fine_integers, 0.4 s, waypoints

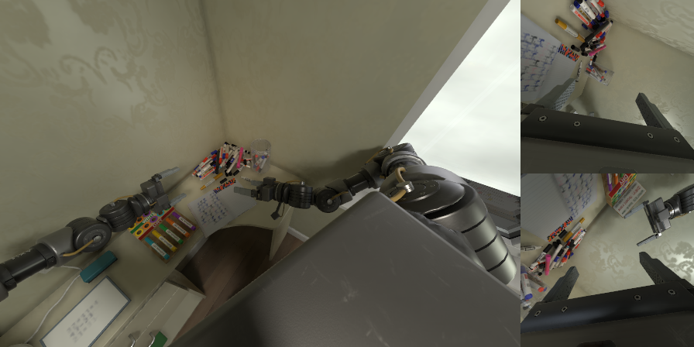R 470 -216 221, 81 53 -26, -31 76 57, 110. L 628 -7 219, 38 -88 -29, 28 -19 94, 110. Base. Camera 115 -43 758, 54 -36 -76, -56 -83 0
46955,-21642,22149,481,19225,8298,11000,62801,-728,21896,17910,5469,1535,11000,0,0,0

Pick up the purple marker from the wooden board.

51180,-9670,13616,-1692,21316,6461,11000,62785,-746,21873,17909,5467,1533,11000,-14,0,-3
